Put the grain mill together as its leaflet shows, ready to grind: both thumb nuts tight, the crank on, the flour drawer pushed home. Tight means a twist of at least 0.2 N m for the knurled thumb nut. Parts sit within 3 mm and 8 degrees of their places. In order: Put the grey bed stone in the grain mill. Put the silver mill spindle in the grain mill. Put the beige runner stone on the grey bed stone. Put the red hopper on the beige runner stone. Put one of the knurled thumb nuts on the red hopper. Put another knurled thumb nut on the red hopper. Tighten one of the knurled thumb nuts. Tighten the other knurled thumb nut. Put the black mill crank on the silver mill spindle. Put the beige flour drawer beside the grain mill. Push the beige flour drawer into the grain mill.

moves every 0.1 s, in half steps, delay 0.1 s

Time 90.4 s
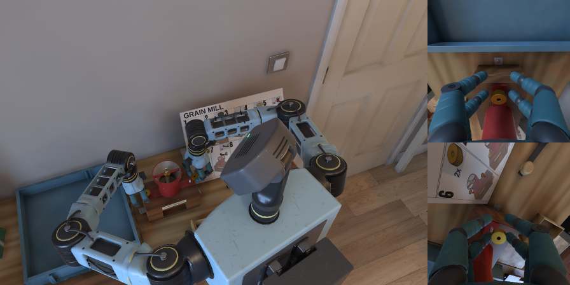C551 R485784449500600499574499433018t519482631i519517631m481519631r481481631e561719457 L435792430514599505465500594036t518526631i519474631m481474631r481526631e413723353

hold
hold
Rr500508498
Rm500492498
hold
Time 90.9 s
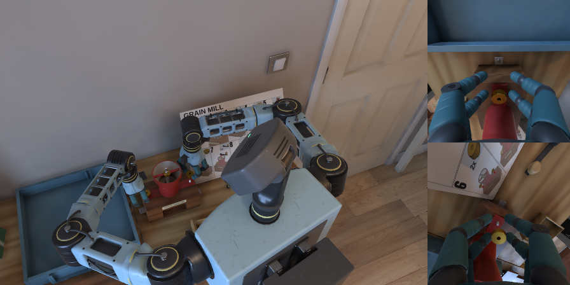C551 R482782450500600500577500436018t519482631i519517631m481519631r481482631e558719456 L435792430513599505465500594036t518526631i519474631m481474631r481526631e413723353

R503500498
hold
Rm500491497r500509497
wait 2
R501510502501500497500
R499522503500500496500
R499532503m500490497r500510497
R498532501498500497500
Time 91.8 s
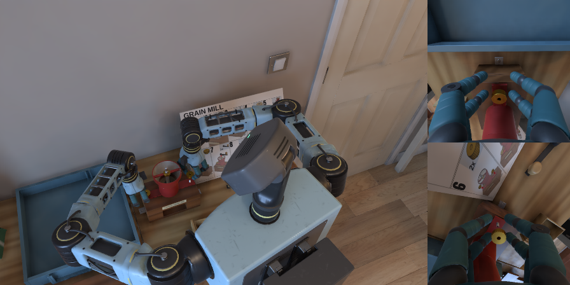C551 R482784450501600500577499436018t519482631i519517631m481518631r481482631e557719456 L435792430513599505465500594036t518526631i519474631m481474631r481526631e413723353

R500530500m500490496
R502524499
R503516498
Rm500490496r500511496
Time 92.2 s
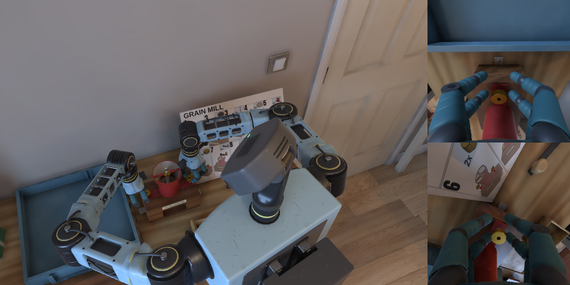C551 R481789451503600499577497437018t519482631i519517631m481518631r481482631e555722455 L435792430513599505465500594036t518526631i519474631m481474631r481526631e413723353

hold
R502498499m500489497
hold
Rr500511496
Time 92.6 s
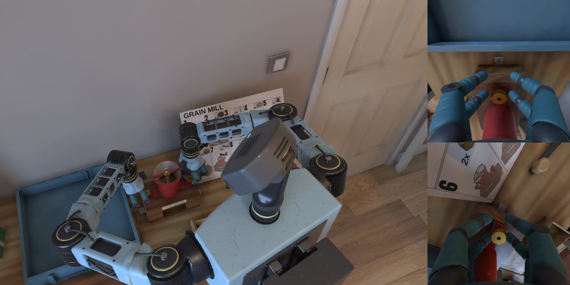C551 R481790450503600499577497437018t519482631i519517631m481518631r481482631e556722455 L435792430513599505465500594036t518526631i519474631m481474631r481526631e413723353

R502502499
R502506499500502500500
R505506497498516504500m500488496r500511496
R507504496493534509500r500511496
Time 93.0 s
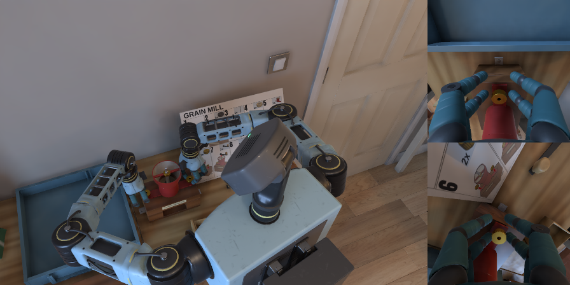C551 R481791450503600499577497436018t519482631i519517631m481519632r481482631e555723455 L435792430513599505465500594036t518526631i519474631m481474631r481526631e413723353

R510504494490552511500
R512504493489560513500r500511496
R511504491489560513500m500487495
R508504490492552514500t500494500i500507500m500493496r500505497e534510503
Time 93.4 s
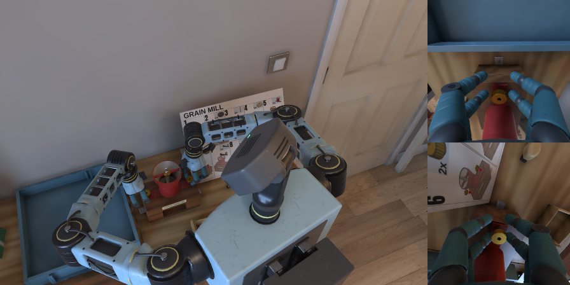C551 R482791450496600494557498418018t519482631i519517631m481518631r481482631e560725455 L435792430514599505465500594036t518526631i519474631m481474631r481526631e413723353

R506502494495534508500t500492500i500509500m500497497r500501498e520502502
R504502495498518504500m500499497r500500498
Rm500500498r500499499
Rm500501499r500499499
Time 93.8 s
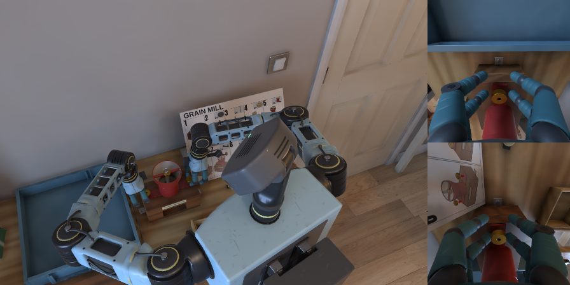C551 R483792449488599493536497407032t519475631i519524631m481519630r481481630e565726456 L435792430513599505465500594036t518526631i519474631m481474631r481526631e413723353

R502498499m500502500r500498500
Rm500503500r500497500
Rm500505501r500496501
Rm500505502r500496502
hold
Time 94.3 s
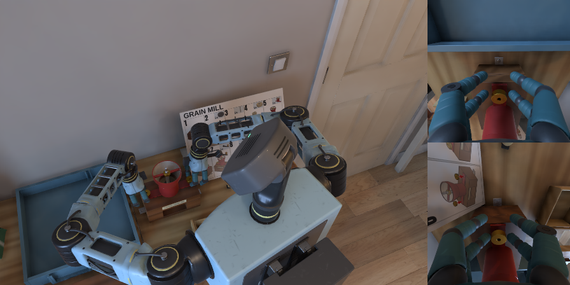C551 R483792449488599492535497407035t519474631i519526631m481523629r481477630e565726456 L435792430513599505465500594036t518526631i519474631m481474631r481526631e413723353

Rr500498501
hold
R504498500t500501500i500499500r500501500 L501498497t500499500i500501500m500501500
R515500502504500502500t500507498i500489497m500489497r500511497 L489500493t500492498i500511497m500511497r500489497
R525500511506500503500t500503500i500497500m500497500r500503500 L478500487t500496500i500503500m500503500r500497500
R519502528t500510498i500485496m500485496r500515496 L484500470t500490497i500515496m500515496r500485496
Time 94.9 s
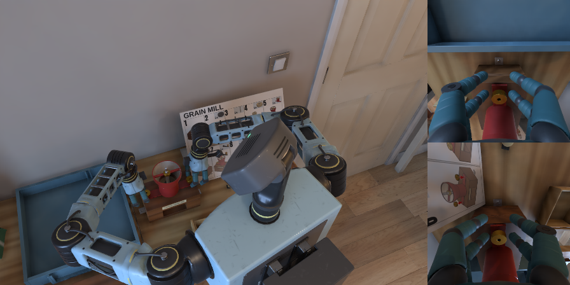C551 R484792449488599493535498407031t519476631i519524631m481524631r481477631e566726456 L435792430513599505465500594032t518524631i519476631m481476631r481524631e413723353

R504500537t500517494i500475490m500475490r500525490 L501500458t500501501i500498501m500498501r500502501
R485500518t500498501i500503501m500503501r500496501 L517500478
R469498491m500507502 L533500508i500493502m500493502r500507502
R454498481m500516505 L543500518500500500500
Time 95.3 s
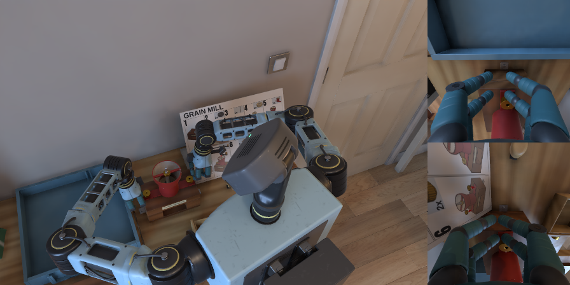C551 R486792454487599495536500407001t519489627i519506626m481509627r481494626e568725456 L433792424513599505465500594023t518520631i519481630m481481630r481519630e411722348

R443500478m500518505 L555500514r500503501
R497498495500500500500t500500501i500502501m500518506r500498501 L491500493500500500500r500493500 B500500500
R498498489t500501500m500517506 Lr500494500
Rm500517506r500501500 Lr500496500
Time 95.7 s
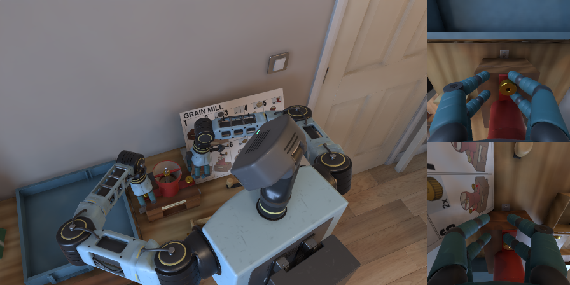C551 R485792455486599494536500407027t519478631i519521631m481515628r481478631e565726456 L441792428512599505464500593028t519522631i519478631m481478631r481526632e413723351

Rm500511503 Lr500491498
Rm500501501 Lr500490498
Rt500498500i500502500m500497500r500499500 Lr500491498
R500500496m500494499 L513498506500502500500r500490498
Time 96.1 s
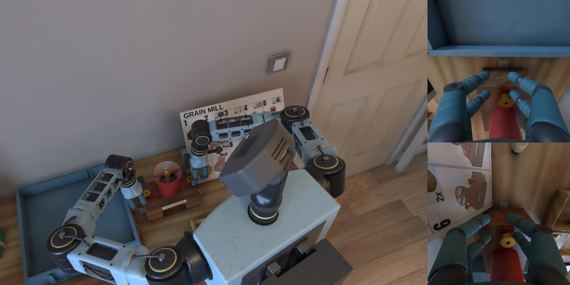C551 R483792453488599495536500407026t519479631i519521631m481535634r481479631e566726456 L434792426513599505463500593029t518522631i519478631m481478631r481528632e412723350

R490502487499504503500m500492498 L522498510500504500500r500490497
R476500487m500489498 L535498505r500489497
R464500494m500488497 L546498498r500488497
R470498485501502502500m500486497 L536498509r500486496
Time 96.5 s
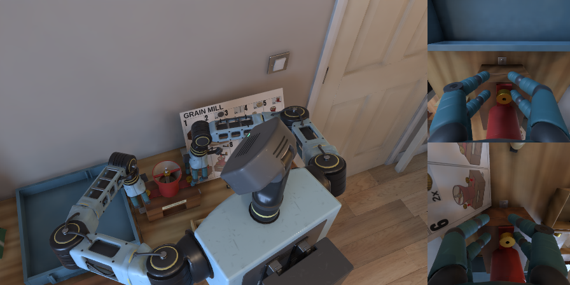C551 R482792452488599495535499406029t519477631i519523631m481533633r481478631e565726456 L437792428513599505464500593029t518522631i519478631m481478631r481528632e413723352

R488498468m500483496 L515498529r500484496
R506498455m500483496 L495498543r500487496
R516500453m500488497 L491498547t500502500
R527500475i500501500m500500501 L480498526t500502500r500503501
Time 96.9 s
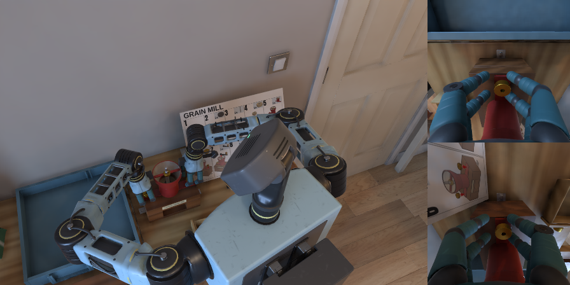C551 R479792448487599495534500406028t519477631i519522631m481520630r481478631e562727455 L441792432513599505465500594027t519521631i519478631m481478631r481516629e415724356

R538500501m500505502 L468498498t500501500r500508503
R547500509 L455500487
R553500503r500505499 L447500492
R539500511r500508499 L460498484m500509499r500503501
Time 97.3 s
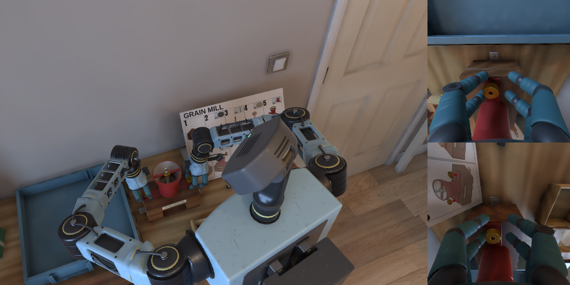C551 R484792446486599496534501406029t519477631i519522631m481521631r481471632e567727456 L436792434513599504465500594030t519523631i519476631m481470632r481520630e415723357

R514500531r500510498 L482498466m500514498
R494500545 L505500453m500515497
R485498546r500501500 L515500451m500508498
R476498522e472492500 L529498474m500501500
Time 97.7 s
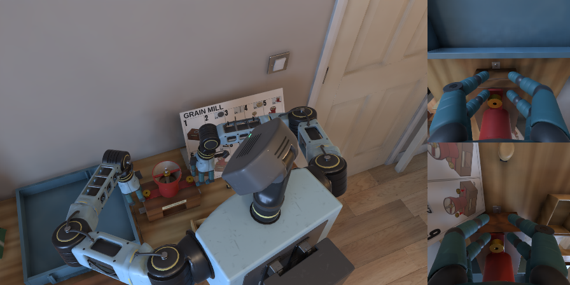C551 R488793451487599495534500406029t519477631i519523631m481522631r481479631e571726456 L432792429513599505465500594030t519523631i519477631m481478631r481522631e413723352

R466498494 L538498501m500497501
R457498486r500499500 L547498512
R450498490 L555500507
R461498486m500491498 L538502512r500491498
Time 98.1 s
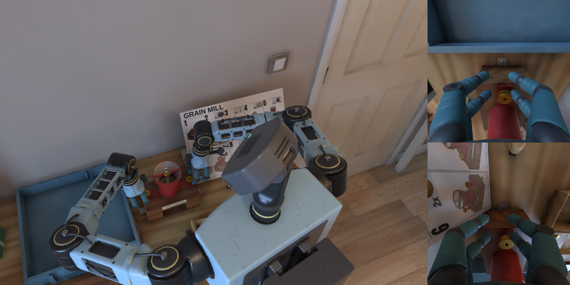C551 R484792452487599495535499406029t519477631i519523631m481530632r481478631e566726456 L437792428512599505465499593030t519523631i519477631m481479631r481530632e413723351

R483498468m500486498 L513502530r500489498
R506498455m500485497 L493500544r500491498
R518500452m500492498 L489496548r500497499
R529500474m500499500 L482496525r500501500
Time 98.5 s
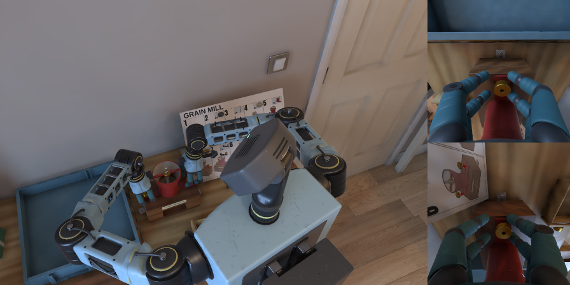C551 R479792448487599495535500406028t519477631i519521631m481522631r481478631e562726455 L440793432513599505465500594029t519522631i519477631m481478631r481521631e415724356

R537500499m500502501 L470496497
R546500510m500503501 L455500487i500504499r500502501
R553500503 L446500491
R539500511r500509499 L458500483m500508498
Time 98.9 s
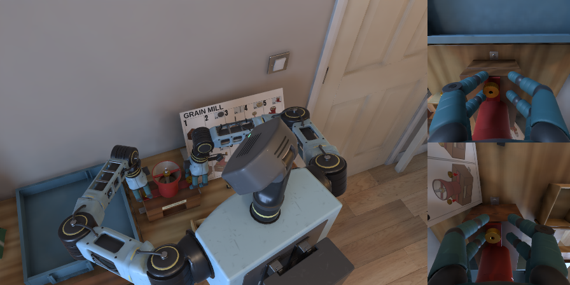C551 R484792446486599496534501406029t519477631i519522631m481521631r481471632e567726456 L436792434513599505465500594030t519523631i519476631m481470633r481521631e415724357

R514500531r500510498 L482500466m500513497
R493500546 L506500455m500514497
R485500546r500501500 L516500453m500507499
R477498520 L529498474i500499500m500501500
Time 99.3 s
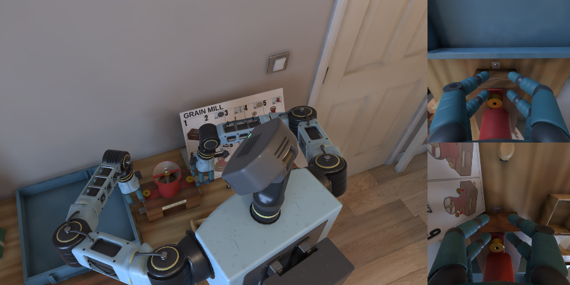C551 R488792451487599495534500406029t519477631i519522631m481522631r481479631e571726456 L432792429513599505465500594029t519523631i519478631m481478631r481522631e413723352

R466498494r500498500 L539498500m500498501
R457498486r500499500 L547500509
R448498491 L554500505
R461498486m500491499 L535502512r500491498
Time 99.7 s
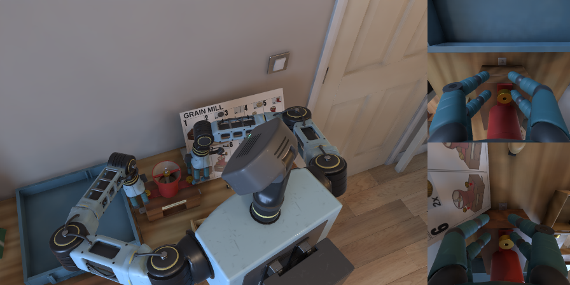C551 R483792452487599494535499406029t519477631i519522631m481530632r481478631e566726456 L437792428512599506465499593029t519523631i519477631m481479631r481530632e413724351

R483498468m500486498 L513502530m500499500r500489498
R506498455m500485497e503498501 L494500545r500490498
R518500452m500492498 L491498547r500496499
R529500474m500499500 L481496523r500501500
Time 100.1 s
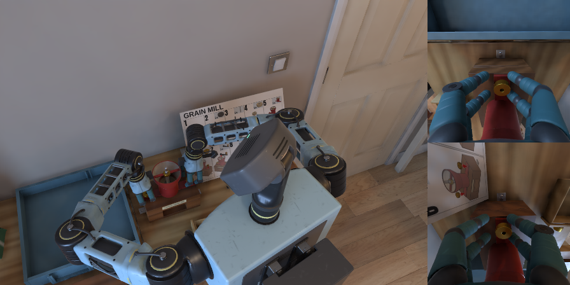C551 R479792448487599495534500406028t519477631i519521631m481522631r481478631e562727455 L440792432513599505465500594029t519522631i519477631m481478631r481521631e415724356

R537500499m500502501 L469498495i500501500
R546500510m500503501 L455500487i500504500r500503501
R554500505r500505499 L447500492
R539500511r500508499 L460498484m500508499
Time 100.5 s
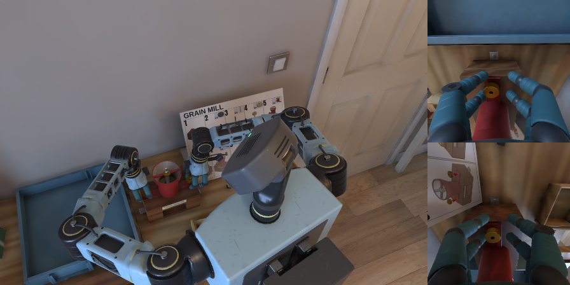C551 R484792446486599496534501406029t519477631i519522631m481521631r481471632e567726456 L436792434513599505465500594030t519523631i519476631m481470632r481521631e416724357

R516500530r500510498 L481498467i500501500m500513498
R499500533 L500498465i500499500m500514498
Rr500501500 Li500499500m500508498
R501498506 Lm500501500
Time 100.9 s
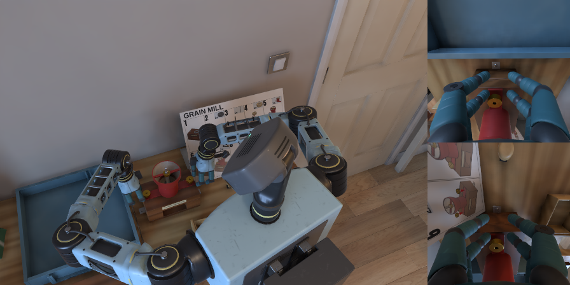C551 R488792450487599495534500406029t519477631i519522631m481522631r481479631e572726456 L431792430513599505465500594028t519523631i519478631m481478631r481522631e413723352

Lm500498500
Rr500499500 Lm500497501
hold
hold
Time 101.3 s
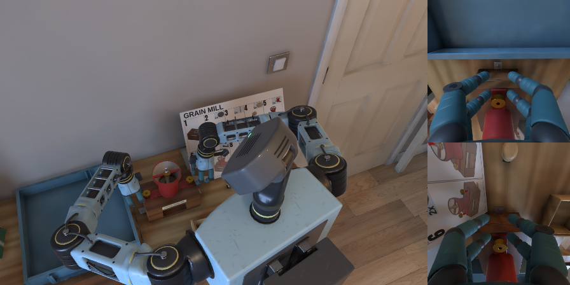C551 R488792451487599495534500406029t519477631i519522631m481522631r481478631e571726456 L432792429513599505465500594029t519523631i519477631m481479631r481522631e413723351

R494500513 L507500484
R486498523 L516500472
R474498511 L529500483e496492498
R463498489 L540498504e505496516
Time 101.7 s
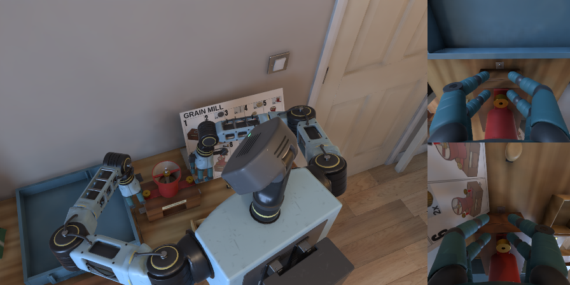C551 R487792453487599495534500406029t519477631i519522631m481522631r481478631e570726456 L433792427513599505465500594029t519523631i519477631m481478631r481522631e412723350

R457498486 L548498511
R450498490 L553500508r500494499
R466498483m500490498 L533502516r500490498
R488500465m500486498 L508500533r500489498
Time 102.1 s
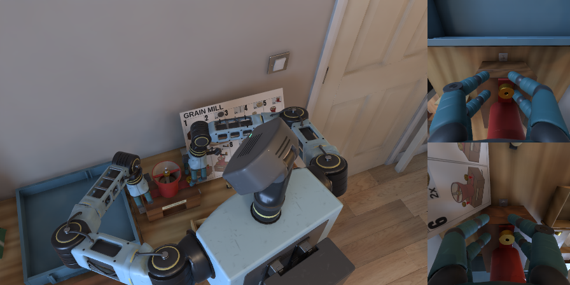C551 R481792452487599494535499406029t519477631i519522631m481533633r481478631e563726455 L440792428513599505465499593029t519523631i519477631m481478631r481530633e413723352

R507500454m500486497 L493498546r500494499
R518500457m500494499e511498503 L489498544r500499500
R530498480m500501500 L478498518r500502500
R539498503 L467498492i500501500
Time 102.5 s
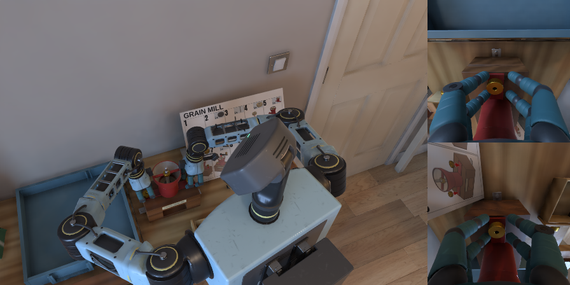C551 R480792445487599495534500406029t519477631i519522631m481520630r481478631e563727455 L440792434513599504465501594030t519523631i519476631m481478631r481520631e416724358

R549500508 L453500488i500504500
R554500505r500506499 L447500490m500503499
R535500516r500509499 L463500480m500510498
R509500534r500511498 L487498463m500514497
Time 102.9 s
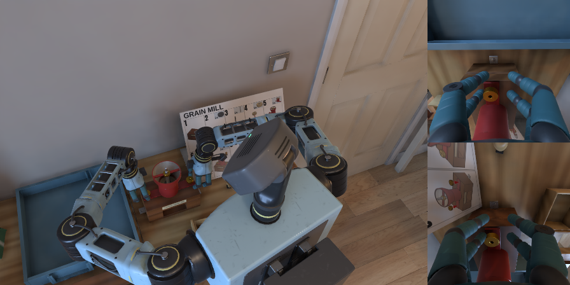C551 R487792446486599496534501406029t519477631i519522631m481522631r481470632e570726456 L434792434513599505465500594029t519523631i519477631m481467633r481523631e415723356

R491500547r500505499 L507498454m500513497
R483500542r500501500 L518500457m500505499
R474498515r500498500 L530500480m500500501
R464498491 L541498503m500497501
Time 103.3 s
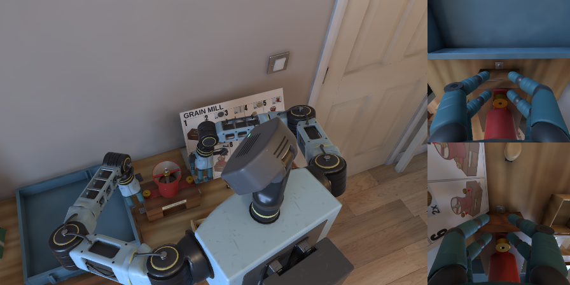C551 R487792453487599495534499406029t519477631i519522631m481522631r481479631e570725456 L432792427513599505465499594029t519523631i519478631m481480630r481523631e412723350

R457498486 L550498510
R450498490 L552500506r500494499
R465498481m500490499 L530500515r500490499
R486498464m500485498 L508500533r500489498
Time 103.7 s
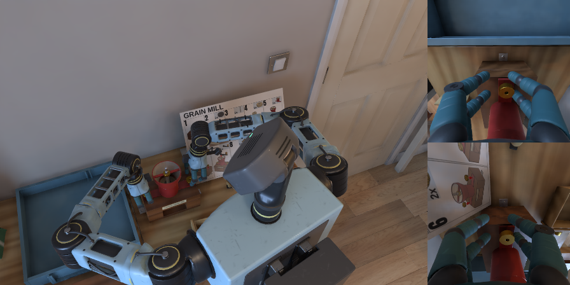C551 R481792452487599494535499406029t519477631i519522631m481534632r481477631e563726455 L440792428512599505465499594029t519523631i519478631m481478631r481530632e413724352

R507500454m500485498 L493498546r500492499
R518500457m500494499 L489498544r500498500
R532500479m500501500 L479498519r500502500
R539498503 L468498493
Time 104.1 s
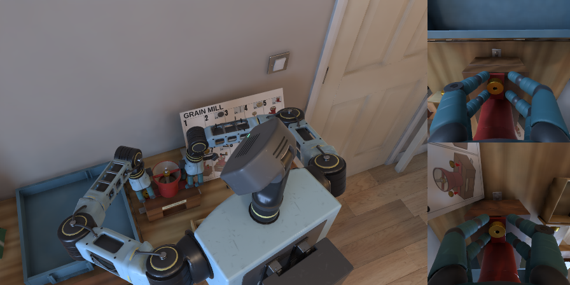C551 R480792446487599495534500406029t519477631i519522631m481519631r481477631e563727455 L440792434513599504465501594030t519523631i519477631m481477631r481519631e416724358

R549500508e542490508 L453500488i500504499
R551500504r500507499 L445500491
R534500515r500510499 L462500479i500501499m500509498
R509500534r500511499 L486500462m500514498
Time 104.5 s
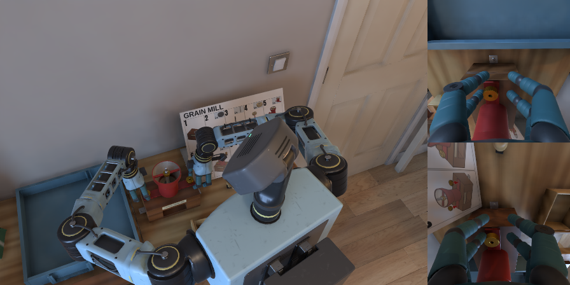C551 R487792446486599496534500406029t519477631i519522631m481522631r481470632e570726456 L434792434513599505465500594029t519523631i519477631m481466632r481522631e415723356

R492500549r500505499 L509500453m500514498
R483498542r500500499 L518500457m500506499
R474498515r500498500 L530500480m500500501
R464498491 L540498504m500497500
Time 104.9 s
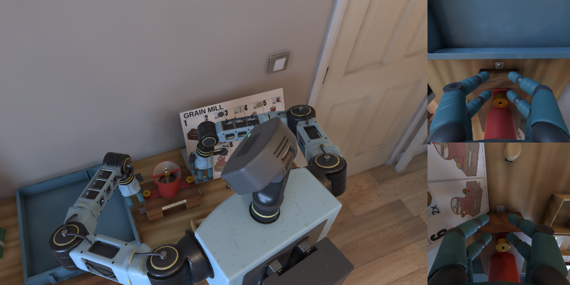C551 R487793453487599495534499406029t519477631i519522631m481522631r481480631e570725456 L433792427513599505465499594029t519523631i519478631m481480631r481522631e412723350

R457498486 L550500510
R450498490 L552500506m500498500
R464498482m500491499 L532502514r500491499
R486498464m500486498 L508500533r500490499
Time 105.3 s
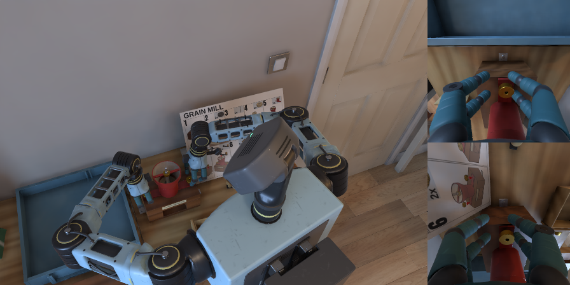C551 R481792452487599494535499406029t519477631i519522631m481534632r481478631e563726455 L440792428512599505465499594029t519523631i519478631m481478631r481530632e413724352

R507500454m500486498 L493498546r500492499
R520500455m500494499 L490498546r500498500
R532500479m500501500 L478498518r500501500
R539498503 L467498492
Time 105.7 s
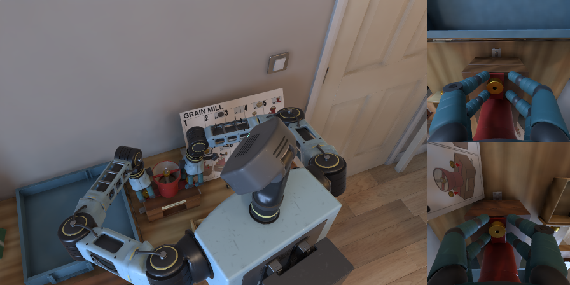C551 R480792446487599495534500406028t519477631i519522631m481520631r481478631e563727455 L440792435513599504465500594029t519523631i519477631m481477631r481520631e416724358

R547500509 L452500486i500504500r500502500
R553500503r500507499 L447500492
R535500516r500509498 L464500482i500501500m500509499
R512500532r500511498e509490504 L487498466m500514498
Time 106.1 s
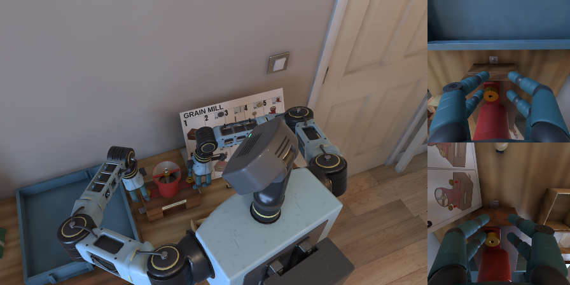C551 R487792446486599496534501406029t519477631i519522631m481522631r481470632e570726456 L433792434513599505465500594029t519523631i519477631m481467632r481522631e415724356

R499500533r500506499 L501498467m500514498
Rr500501500 Lm500506499
Rr500498501 Lm500499500
R502498499
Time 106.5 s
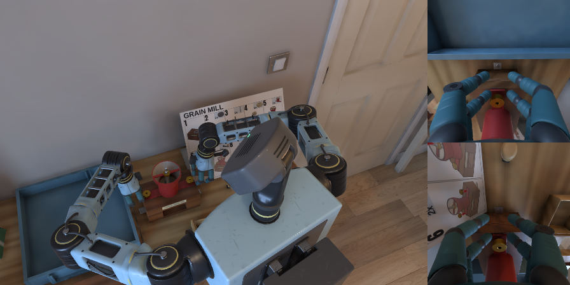C551 R488792451487599495534500406029t519477631i519522631m481522631r481480630e571725456 L431792429513599505465500594029t519523631i519478631m481481631r481522631e413723351

hold
Rr500499500
hold
R497498507 L506500490
R492498521 L513498476
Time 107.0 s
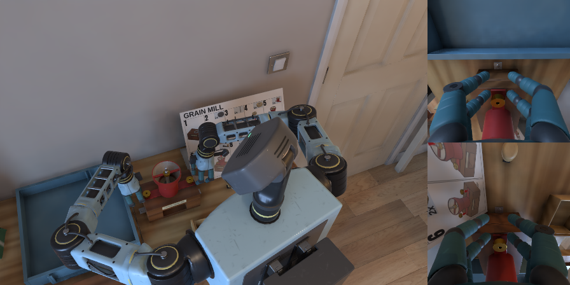C551 R488792451487599495534500406029t519477631i519522631m481522631r481478631e571725456 L432792429513599505465500594029t519523631i519478631m481478631r481522631e413723352

R481498518 L523498477
R469500500 L533498497
R459500485 L543500509
R452498489 L553500508
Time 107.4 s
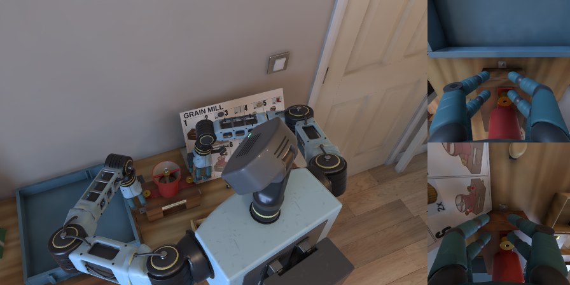C551 R485792454487599495534499406029t519477631i519522631m481523631r481478631e568725456 L434792426512599505465499593029t519523631i519478631m481478631r481525631e412723349

R458498488m500492499 L545502508r500492499
R477498474m500487498 L519502524r500490498
R500500458m500485498 L498500540r500490498
R515500451m500488498 L491498547r500495499
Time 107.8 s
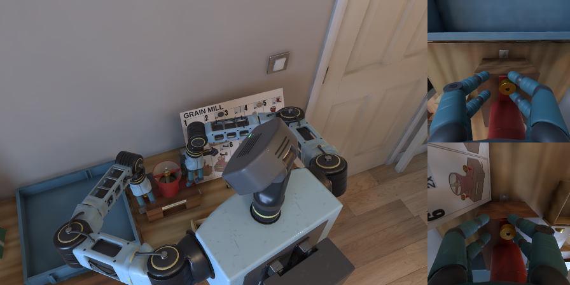C551 R479792451487599495535500406029t519477631i519522631m481528632r481478631e562726455 L441792429513599505465500594028t519522631i519478631m481478631r481524631e414724353

R524500467m500498500 L484498533r500500501
R534498494m500502501 L473498505r500502501
R543498509 L461500489
R554500505m500503500 L447500489i500504500
